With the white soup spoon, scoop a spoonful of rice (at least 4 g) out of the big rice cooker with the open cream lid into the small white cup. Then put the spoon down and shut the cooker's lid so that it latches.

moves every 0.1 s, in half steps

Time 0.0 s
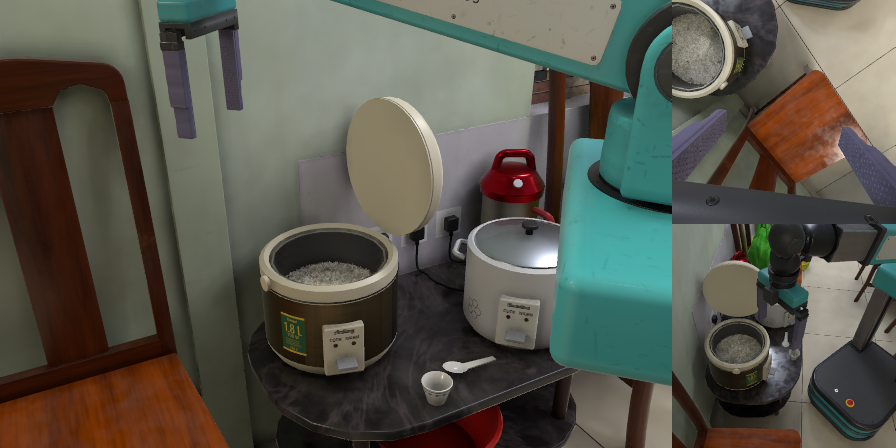C527 R452571473500600500465500406128e473507460

R500500500500500500460
R508508503500500500460
R521518508500500500460
R544536513500502500500
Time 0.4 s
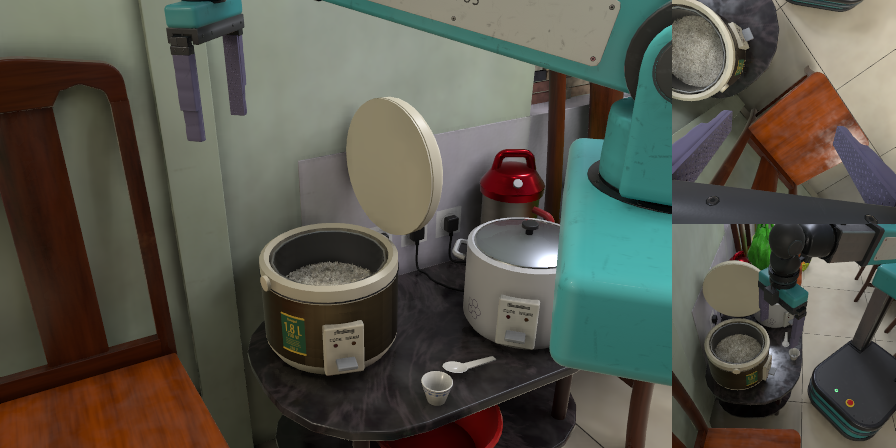C527 R455574474500600500465500406105e475508461

R569552522500506500460
R587558528500518500460
R594554532498532498467
R594550534499544496500
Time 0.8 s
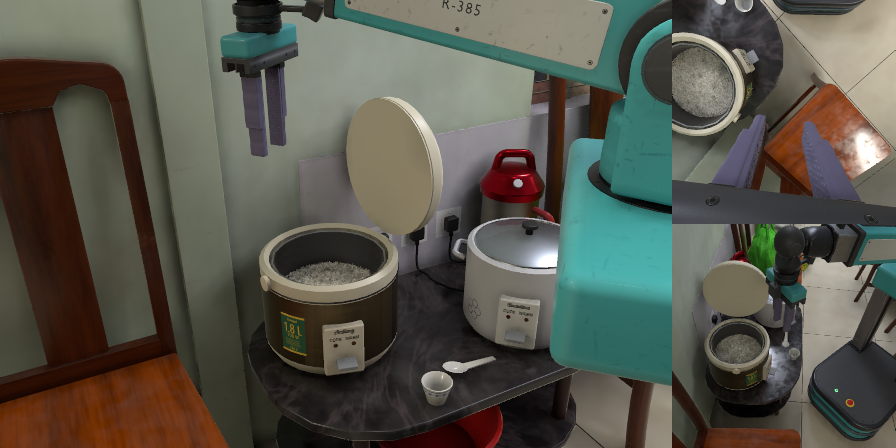C527 R474586480500600499450499414042e490518465

R593546536497552493500
R593544538495554491500
R591546537493554491500
R592552533489554490500
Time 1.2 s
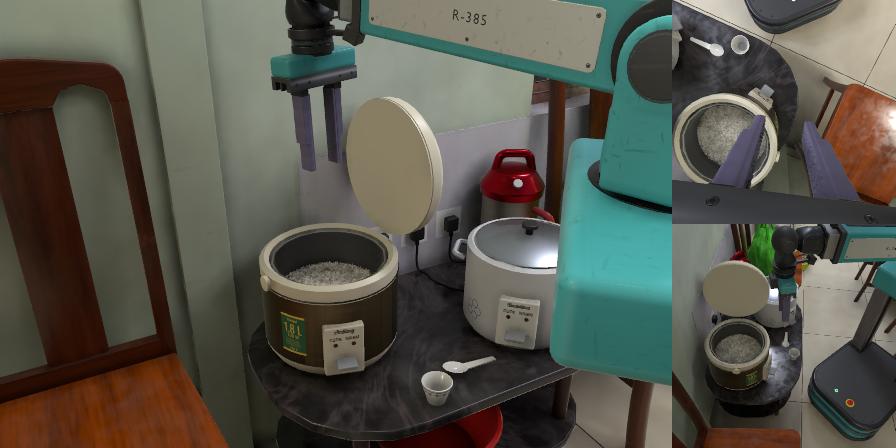C527 R493596488504600493420499440042e505527473

R592554529489554492500
R591556525489552492500
R592558521487550494500
R592562519487548496500
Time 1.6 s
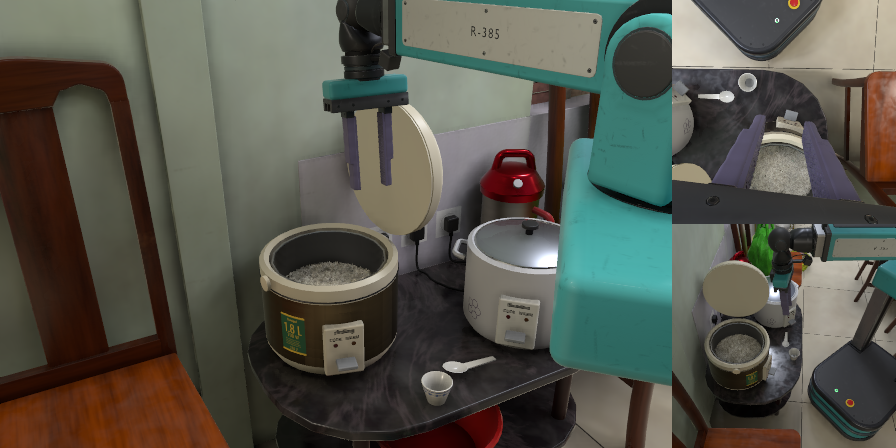C527 R513609493504598482403499475042e521537484

R592564517488548496500
R591564515488548496500
R589566513488548498500
R587568512490548500500
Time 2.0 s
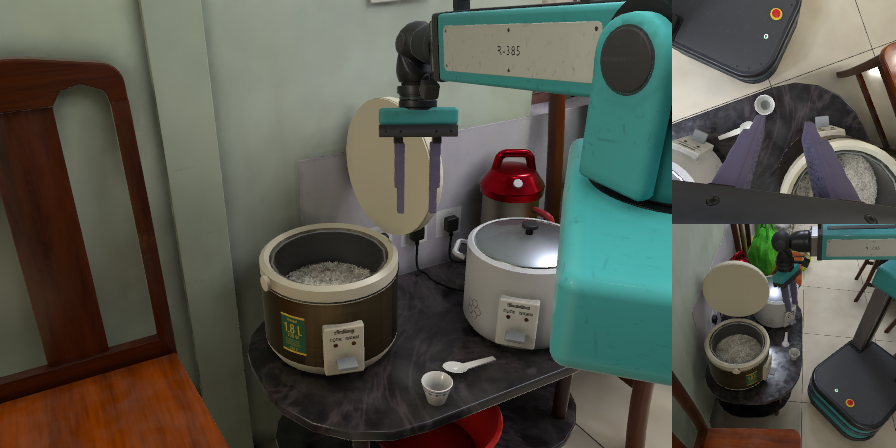C527 R533623496496596472401499511042e541550492

R585570512492550501500
R581572513496550499500
R577576515498552498500
R570578518503554496500
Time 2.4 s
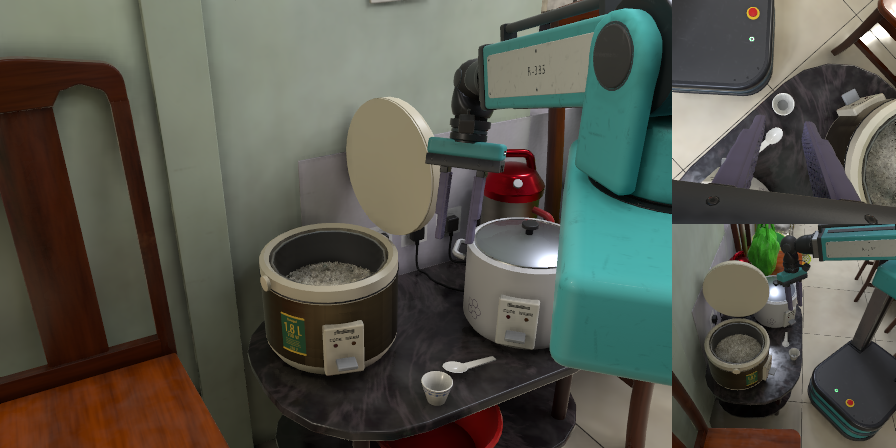C527 R550639499485595472412500548042e562564495

R565582523507554493500
R558584528514554488500
R551586533517552483500
R545586536518548479500
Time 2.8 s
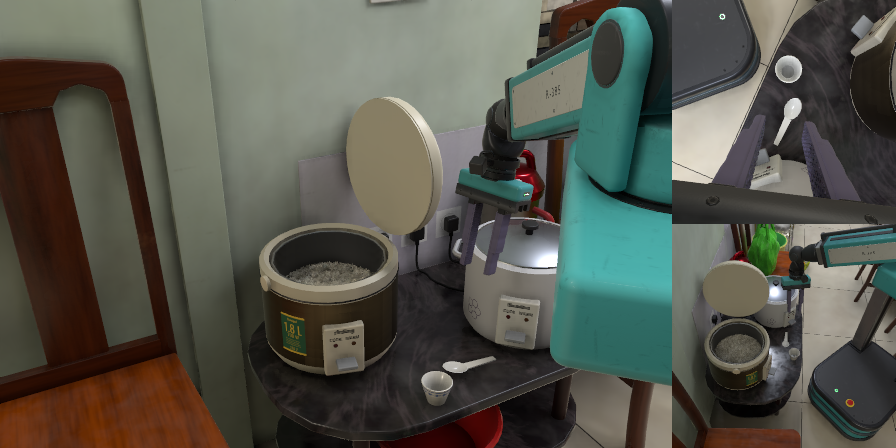C527 R562658505486598488438501578042e573577492

R541584537518544475500
R531568532516536476500
R518548523511524482500
R510526514508514489500
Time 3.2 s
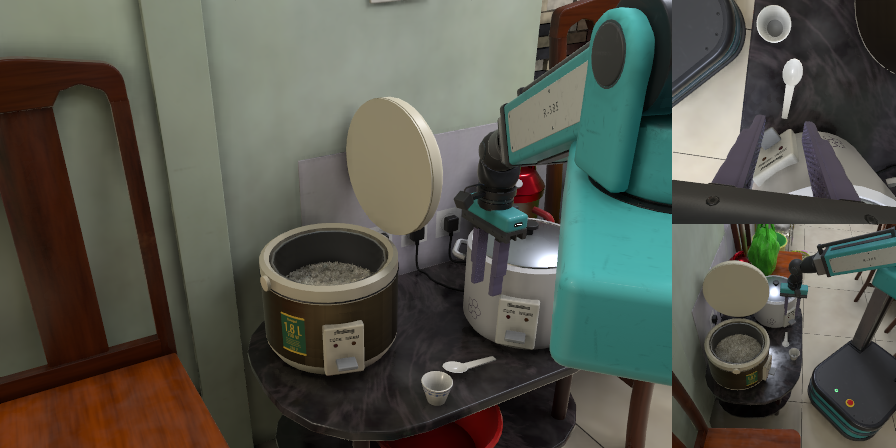C527 R567671511498600499457500590042e571588490

R505510505503506494500
hold
hold
hold
R498502500
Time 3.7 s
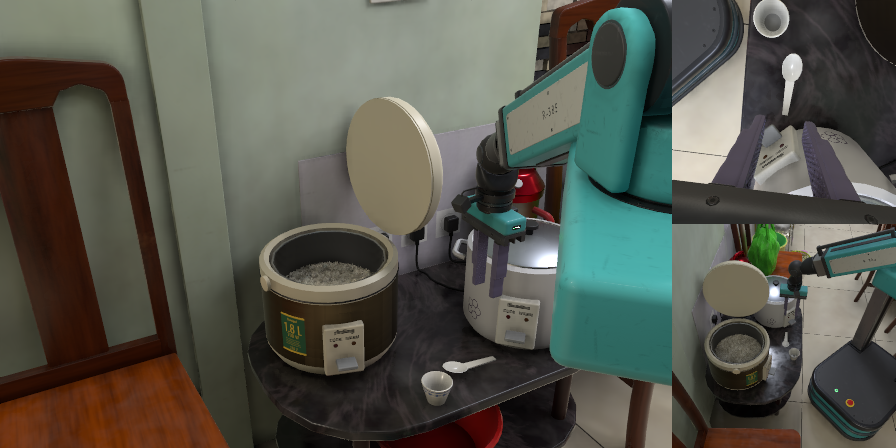C527 R568672511500600500459500591042e570589490

R498512500e500514498
R500526500e500526500
R500538500e500538500
R500546500e500546500
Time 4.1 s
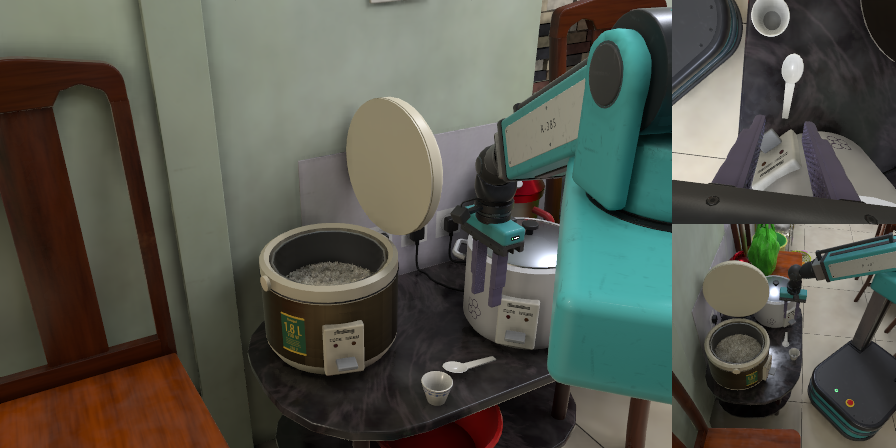C527 R568678511500600500459500591042e570594490

R500550500e500550500
R500548500e498548500
R500546500e498546500
R500544500e498544500
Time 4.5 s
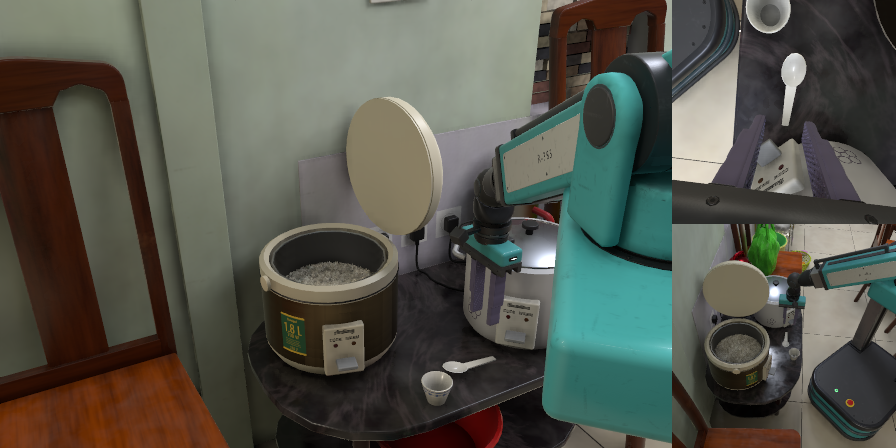C527 R568689511500600500459500591042e570605490

R500542500e500542500
R500542500e500542500
R500542500e498544498
R500540500e500542498
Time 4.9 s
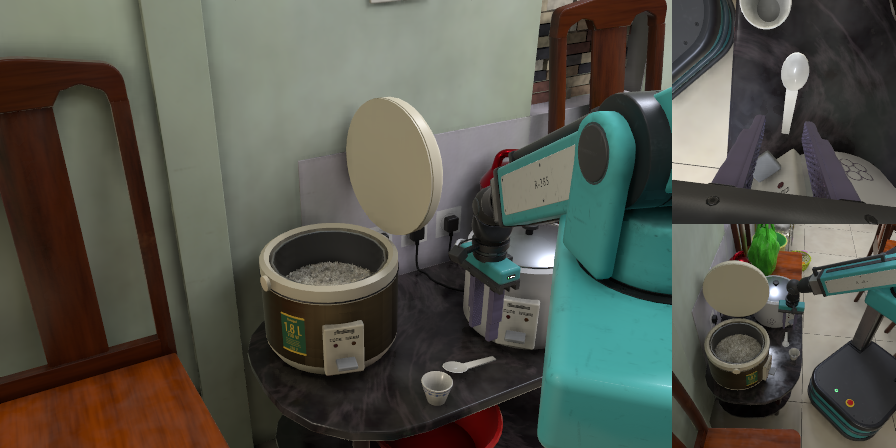C527 R568698511500600500459500591042e570614490

R500540500e500542498
R500544500e500544500
R500540500e500542500
R500538500e498540498
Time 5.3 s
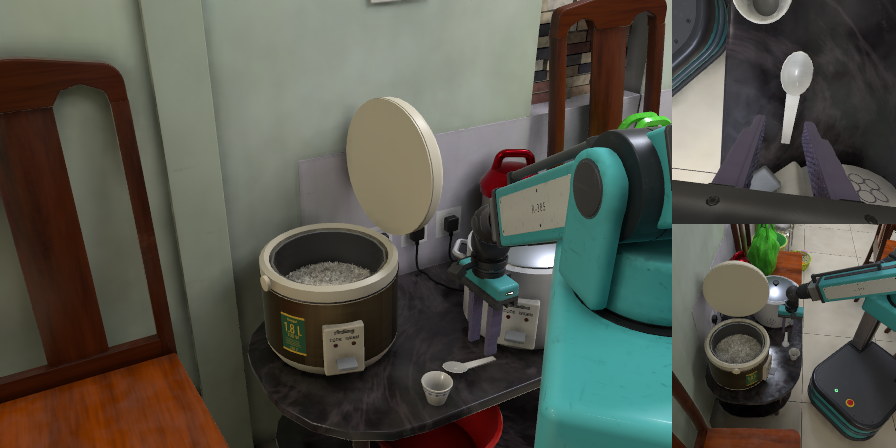C527 R568707511500600500459500591042e570623490

R500534500e498536500
R500526502e500528500
Re498514500
R498502500
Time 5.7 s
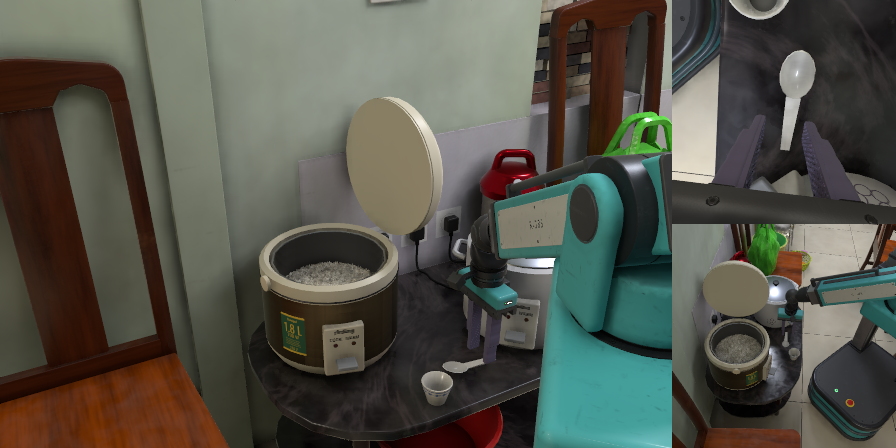C527 R568711512500600500459500591042e570628490

hold
hold
R500502500
hold
R502504502
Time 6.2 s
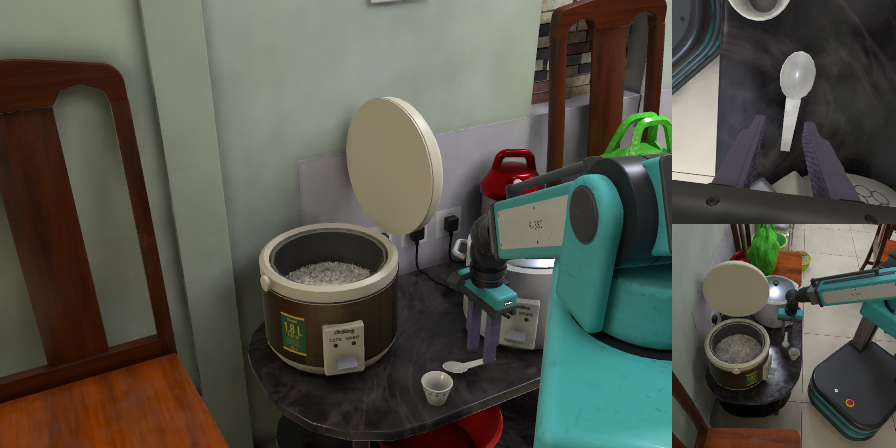C527 R567711511500600500459500591042e570628490

R501508504
R499512504
R499512504
R499512504
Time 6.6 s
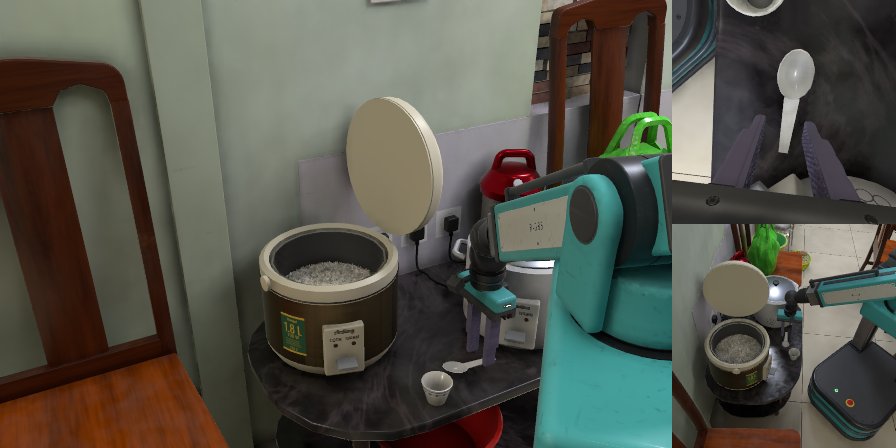C527 R568713512500600500459500591042e570630491

R499510504
R500510502500498500500
R500512502
R500512500
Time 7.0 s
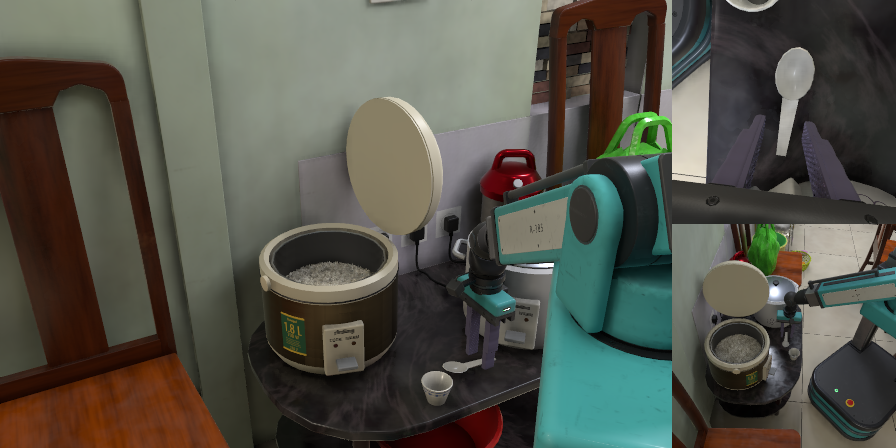C527 R567716513500600500458500591042e570632492

R500512500
R500512500
R500512500
R500512500
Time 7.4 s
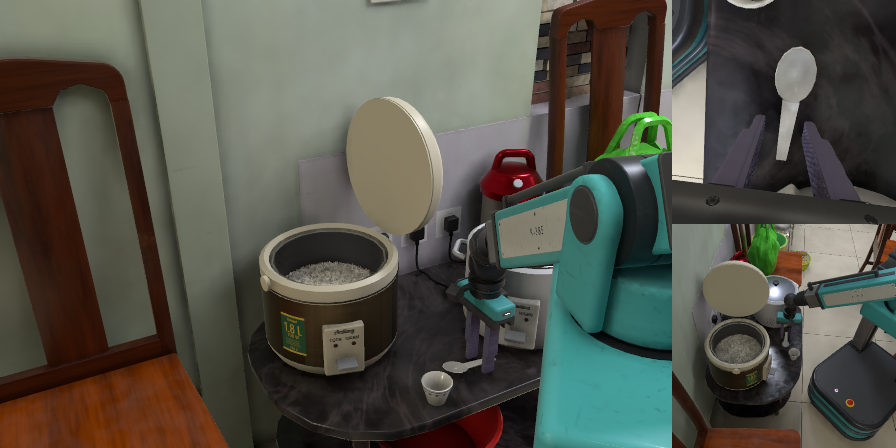C527 R568718513500600500458500591042e570635492

R500512500
R500512500
R500500500
hold
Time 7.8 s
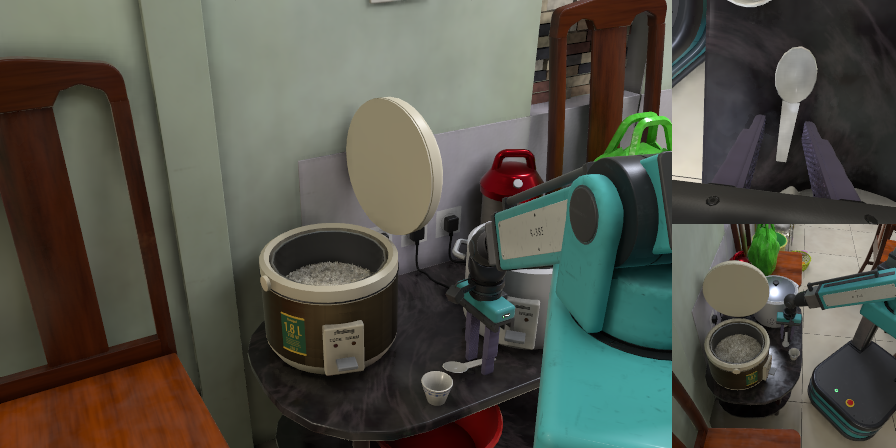C527 R568719513500600500458500591042e570635492

hold
hold
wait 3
R500498500500500500460
R500498500500500500460
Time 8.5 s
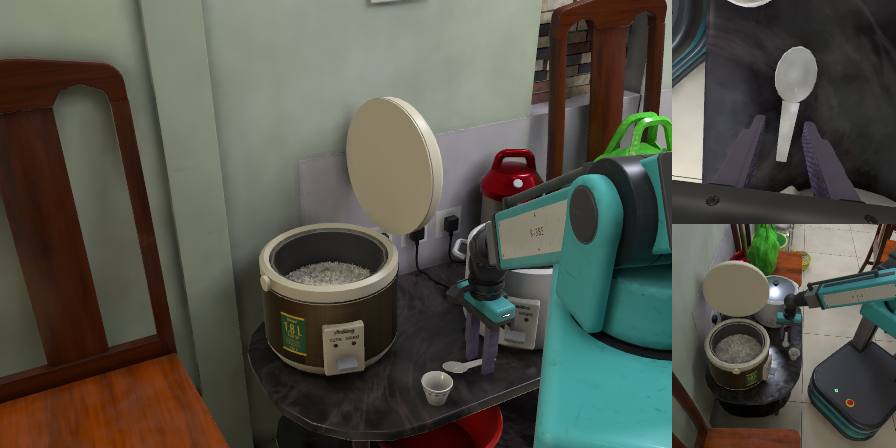C527 R568719513500600500458500591042e570635492

R500498500500500500460
R500500500
R500500500500500500468
hold
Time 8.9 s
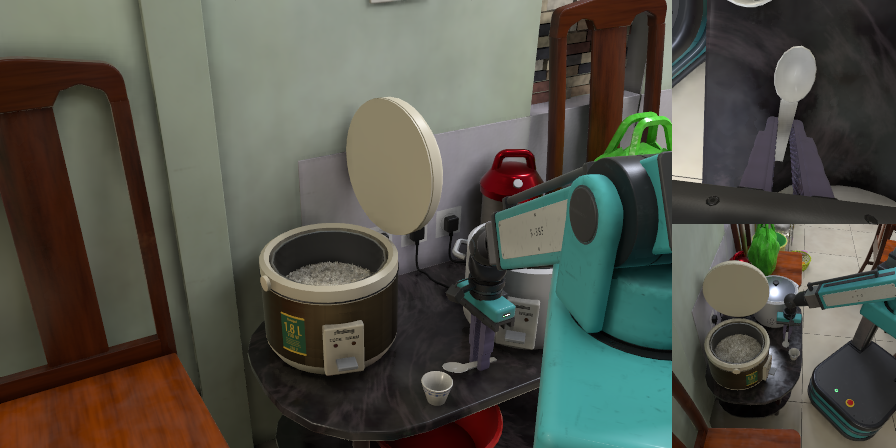C527 R568719513500600500458500591015e570635492

hold
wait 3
R496484499
R488466498500496500500
R470446495500486500500
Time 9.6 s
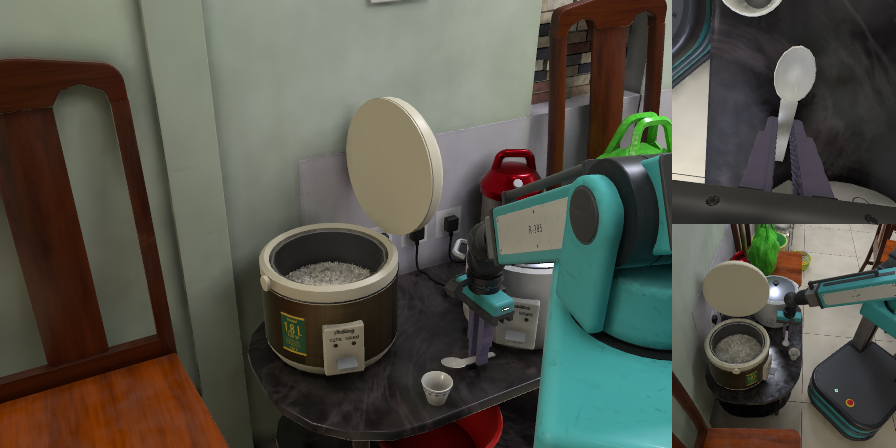C527 R566714513500600500456500590015e569632492

R453432492500476500500
R435426491500466500500
R424426492500460502500
R422426493497458504500
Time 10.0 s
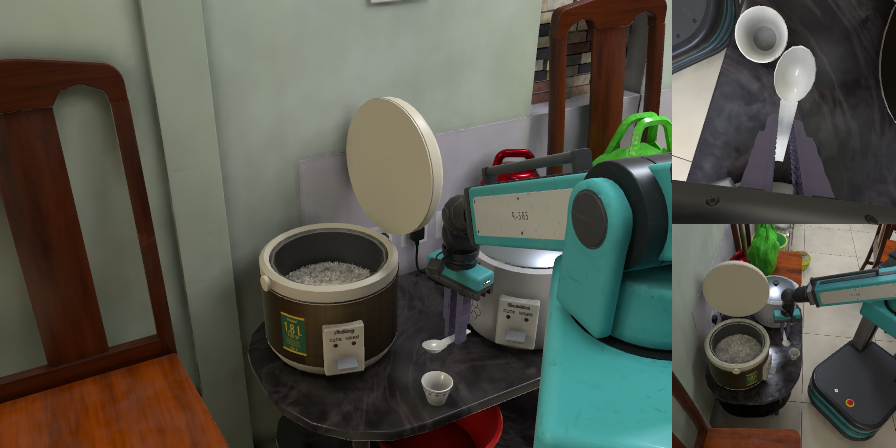C527 R552698511500600500434500575015e559619489

R424422496495458505500
R427416498493460505500
R433410501495462503500
R442402507498466502500
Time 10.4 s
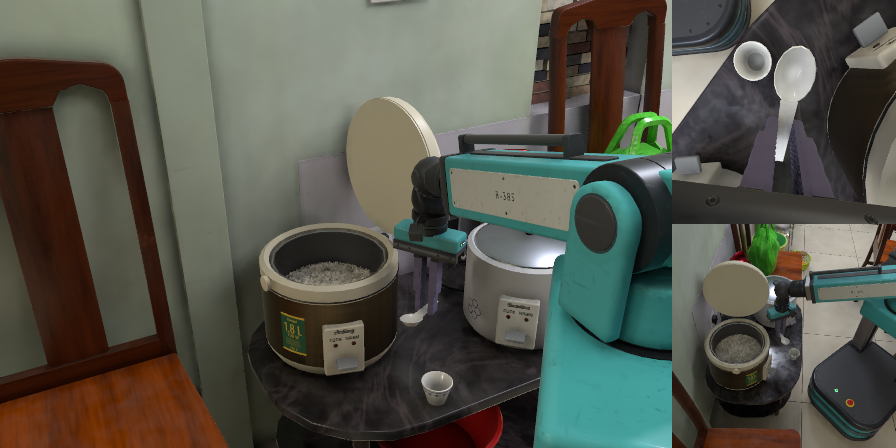C527 R537679510499600497415501553015e547605490

R451396514502472500500
R461396528509478497500
R467400539517480493500
R466412557524480490500
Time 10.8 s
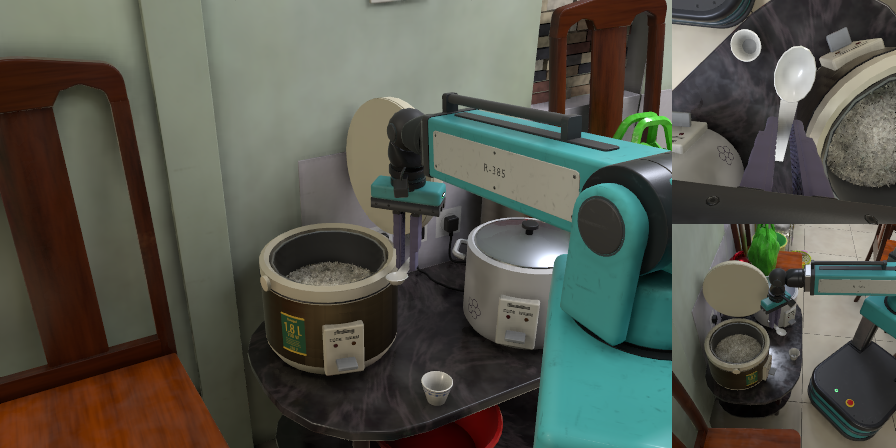C527 R528657517502600505407500538015e538587491

R460428572530480489500
R450454585534478489500
R439478587534476491500
R429502588532472493500
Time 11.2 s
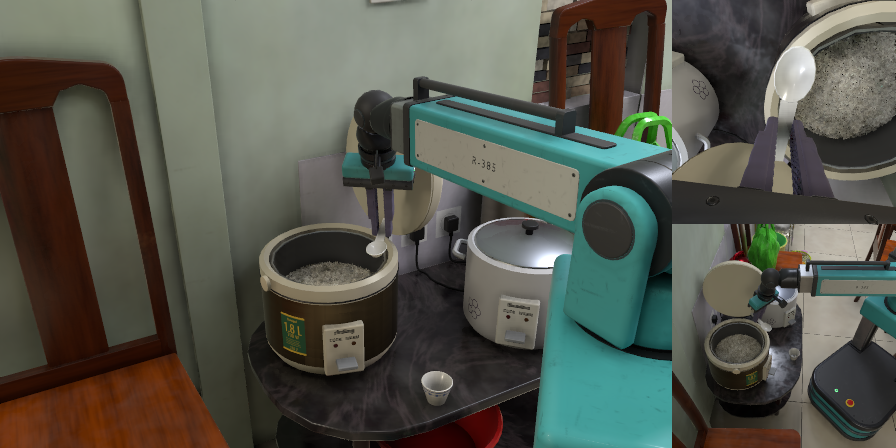C527 R517649534506596528402500521015e526580492

R421520584529470495500
R416532577525468498500
R415536573522468500500
R420536570522468502500
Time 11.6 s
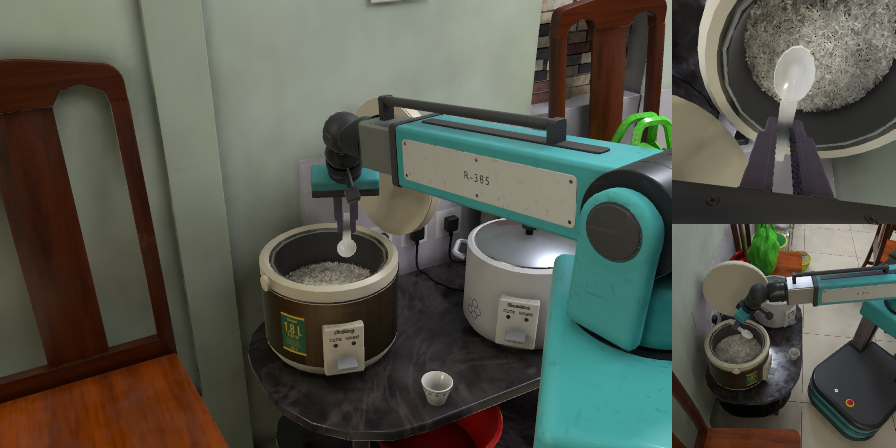C527 R499656551500589545400501498015e514589497

R425532565520470503500
R442524547516478503500
R463516530512486502500
R483508515506492503500
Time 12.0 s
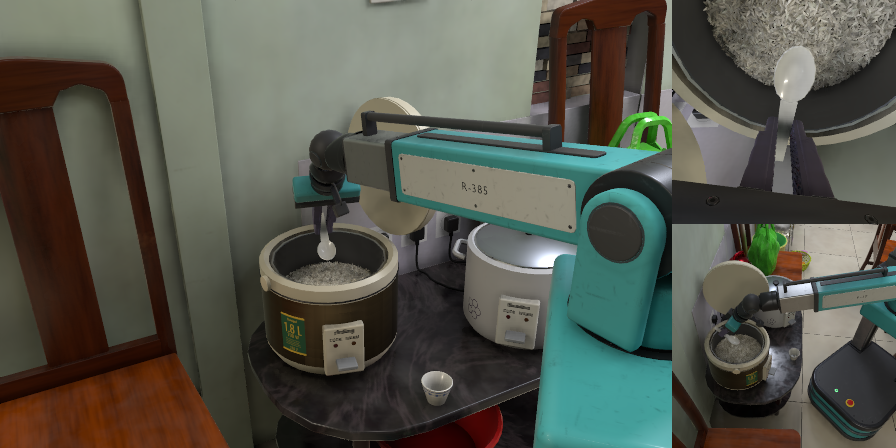C527 R488660559492584554401501484015e508597502

hold
hold
hold
R500502498504500501500
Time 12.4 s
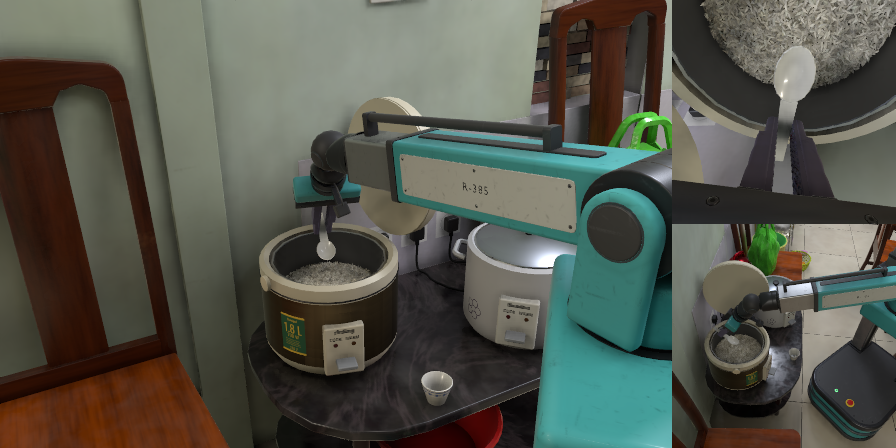C527 R488660560491584554401500483015e508597502

R500504498512500502500
R503506494520500501500
R503508492528500503500
R504510490534502506500
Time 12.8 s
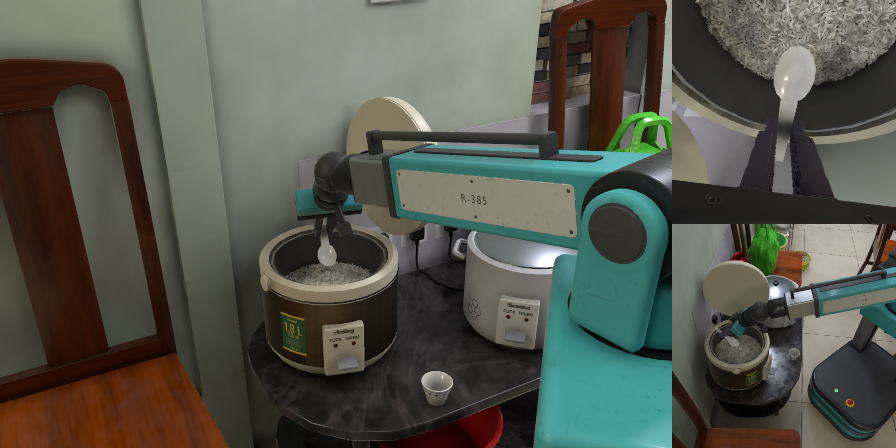C527 R488662559489573567401501483015e510603494

R504512487533500507500
R503514484530500505500
R503516484522500504500
R501520484514500502500
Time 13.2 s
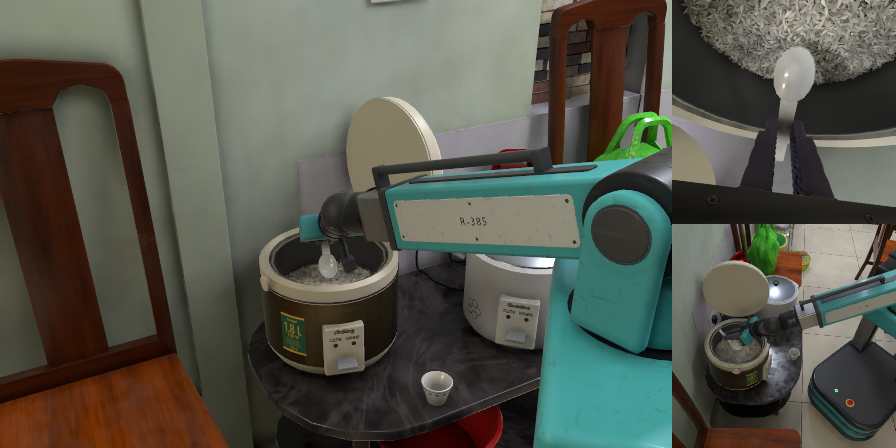C527 R489665555487559580401500483015e512614482

R503522484
R503522484
R505524483
R503522482
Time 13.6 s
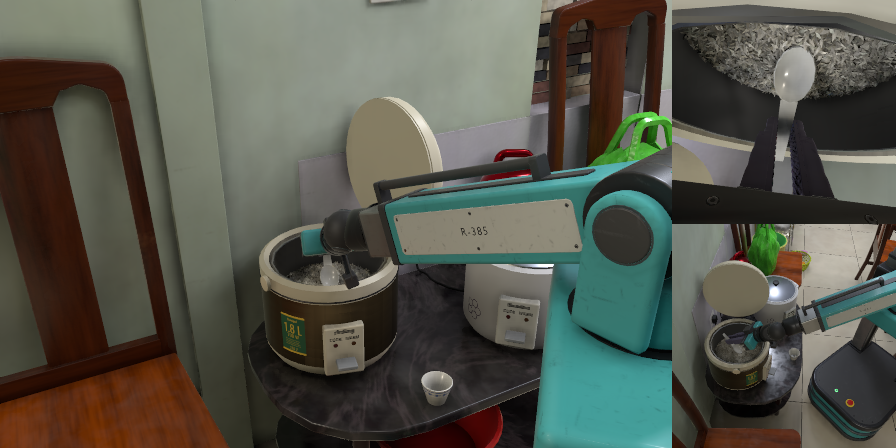C527 R490670552486557581401500483015e513619478

R503520480
R504520478
R504520478498500500500
R504518478496500499500
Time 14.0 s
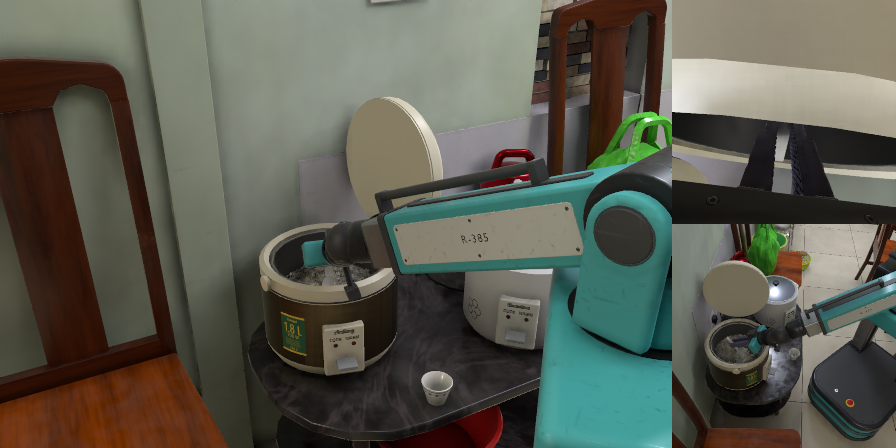C527 R490674547486558580401500483015e514622474

R504518476494500499500
R504518478490500498500
R505518481486500498500
R505518483480500497500
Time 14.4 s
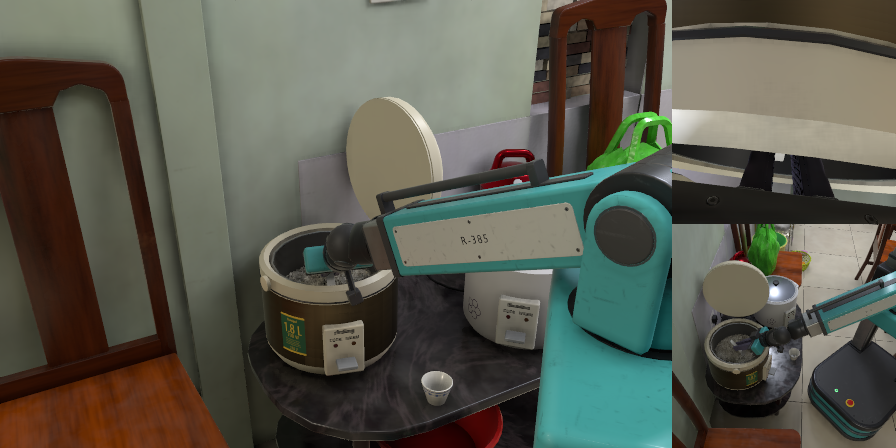C527 R491677543487564575401500483015e515622473

R503518484476500496500
R502518488472500495500
R502516490470500495500
R500514490466500494500
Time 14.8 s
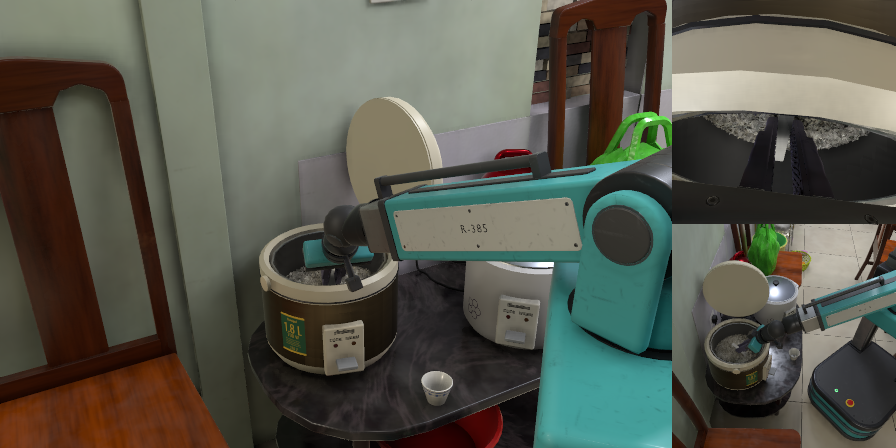C527 R492681540490579561401500484015e513617478

R499514494466500494500
R501512496466500494500
R500508498466500494500
R500504500466500494500
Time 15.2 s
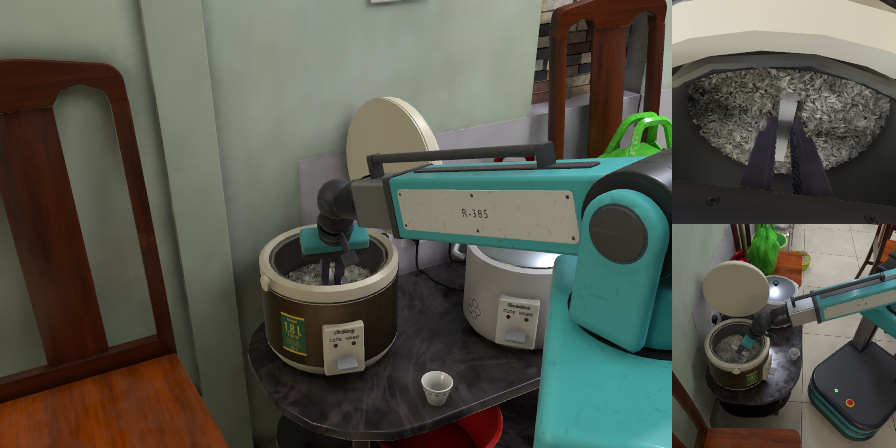C527 R492683540494592539401500484015e510612491

R500500502468500495500
R498492502475500492500
R499486504482500487500
R499478508493500483500
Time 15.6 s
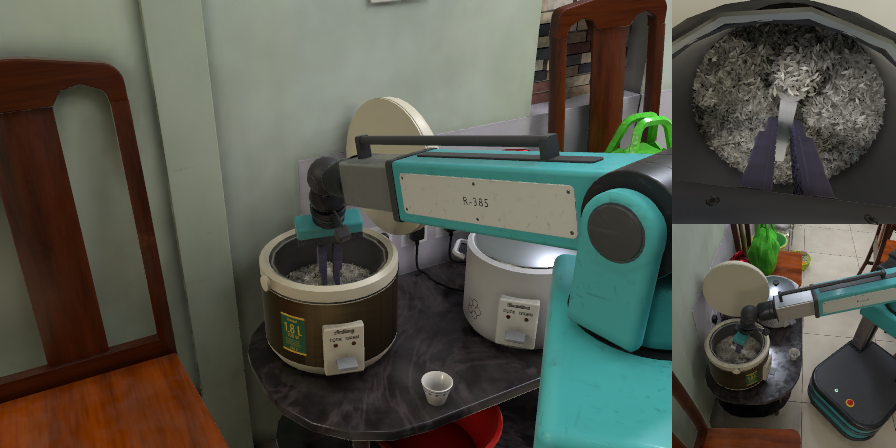C527 R492681540501597524402505483015e506608503

R499470508502500476500
R499464508507500473500
R498464510508500475500
R499474508507500481500
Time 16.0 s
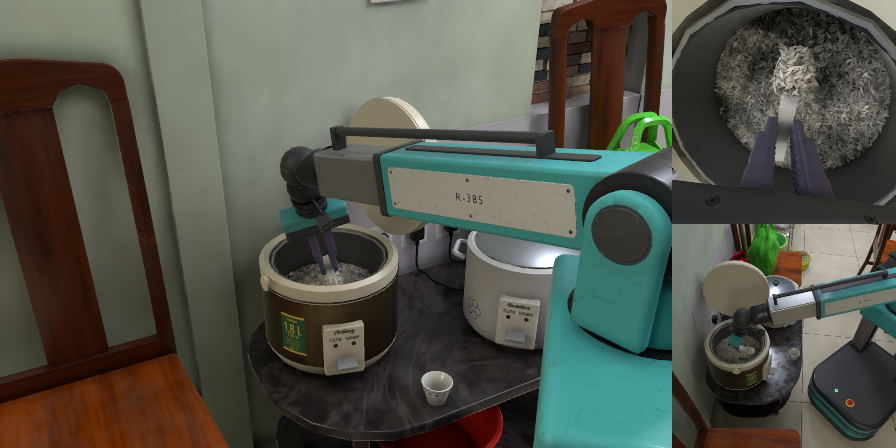C527 R491674542518594528404523484015e495603504

R499482504506500487500
R498490502
hold
hold
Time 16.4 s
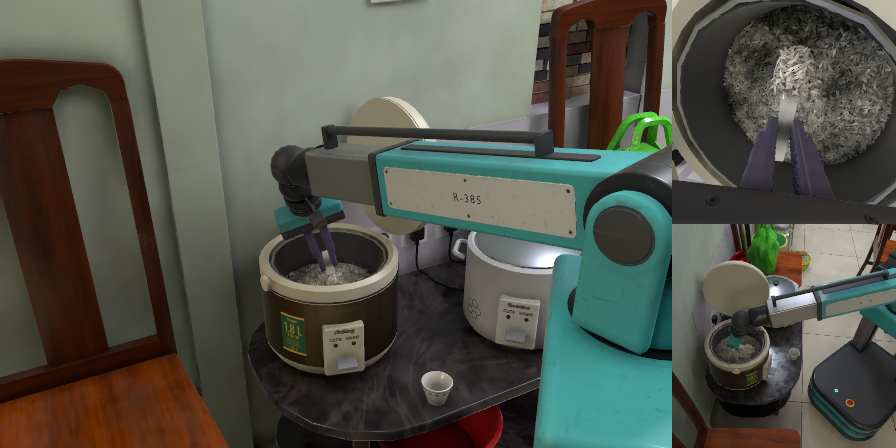C527 R491673542522593530405527484015e491602503

hold
hold
hold
hold
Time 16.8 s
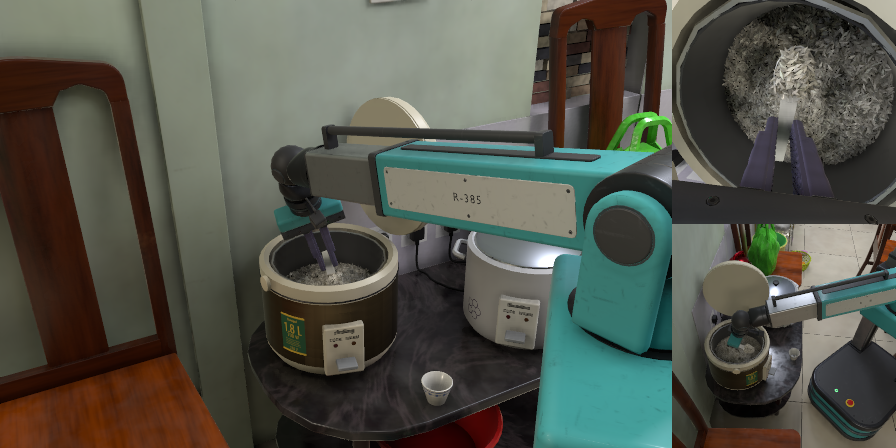C527 R491673542522593530405527484015e491602503

R504494501500502500500
R510486502500506502500
R520476501499512504500
R529468499499518506500
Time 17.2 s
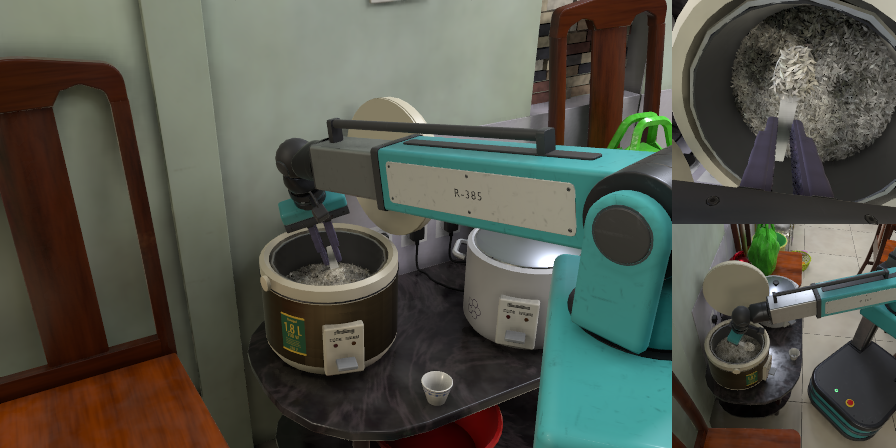C527 R494669543521593528404525490015e493600503

R539458494499524508500
R548452492501530508500
R553454484501534508500
R558460479501534508500
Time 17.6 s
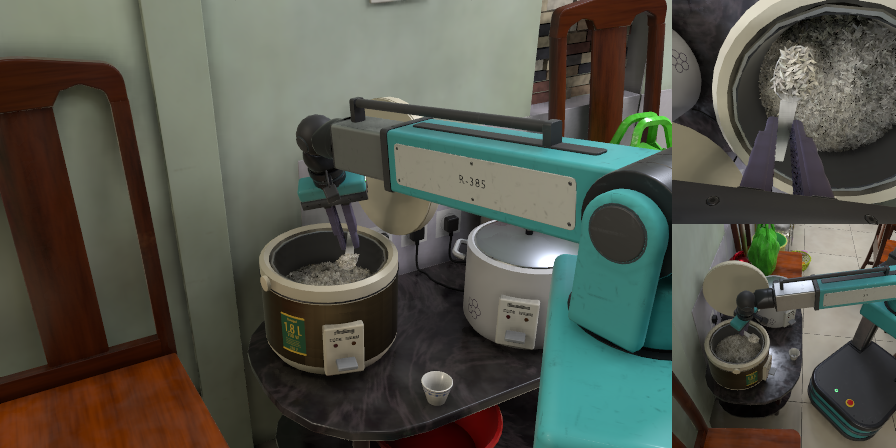C527 R504659540521595524402518512015e502591504

R561468472501534506500
R562476466500536502500
R565486460500536500500
R564496456500536500500
